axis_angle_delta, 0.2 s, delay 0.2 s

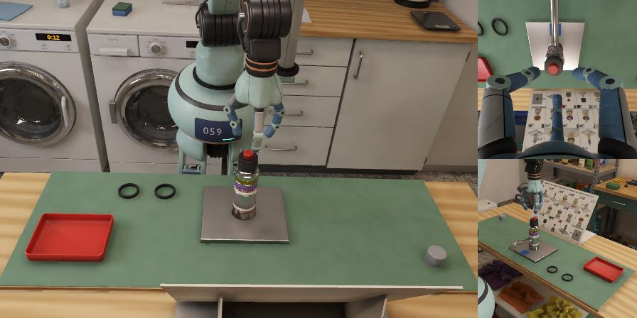R 439 73 249, 0 -1 -100, 50 87 -1, 58, tips 0 -39 146, 31 18 146, -31 18 146. Base. Camera 1175 -7 764, -79 5 -62, 3 100 5

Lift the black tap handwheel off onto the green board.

position: -0.3 -0.7 -4.5; gripper: 6.0; thumb: 0.0 0.0 0.0; index: 0.2 0.1 0.0; middle: -0.2 0.1 0.0
base: 0.0 0.0 0.0
